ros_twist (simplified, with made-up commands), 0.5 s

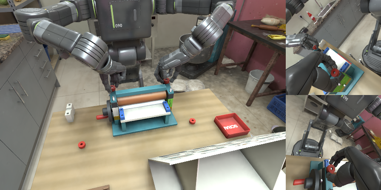R 461 -121 1059, 0 0 -100, -87 49 0, 23, tips 17 27 124, 24 65 125, 6 66 125, -10 40 59, -21 39 54. L 465 101 1060, 0 0 -100, 35 94 0, 22, tips 15 -31 123, 24 -68 125, 6 -68 125, -10 -40 60, -22 -40 54. Base. Camera 966 -115 1429, -75 17 -64, 23 97 -1

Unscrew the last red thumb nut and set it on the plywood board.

right_twist: {linear: {x: -0.001, y: -0.005, z: 0.001}, angular: {x: -0.01, y: 0.00, z: -1.87}}
right_gripper: {position: 0.022}
right_thumb: {thumb_x: -0.003, thumb_y: 0.002, thumb_z: -0.001}
right_index: {index_x: 0.000, index_y: -0.003, index_z: 0.000}
right_middle: {middle_x: 0.000, middle_y: 0.000, middle_z: 0.000}
right_ring: {ring_x: 0.000, ring_y: 0.000, ring_z: 0.007}
right_little: {little_x: 0.000, little_y: 0.000, little_z: 0.006}
left_twist: {linear: {x: 0.000, y: -0.006, z: -0.001}, angular: {x: 0.00, y: -0.01, z: -1.87}}
left_gripper: {position: 0.022}
left_thumb: {thumb_x: 0.000, thumb_y: 0.004, thumb_z: 0.001}
left_index: {index_x: 0.000, index_y: 0.000, index_z: 0.000}
left_middle: {middle_x: 0.000, middle_y: 0.000, middle_z: 0.000}
left_ring: {ring_x: 0.000, ring_y: 0.000, ring_z: 0.006}
left_little: {little_x: 0.001, little_y: 0.001, little_z: 0.005}
cmd_vel: {linear: {x: 0.000, y: 0.000}, angular: {z: 0.000}}
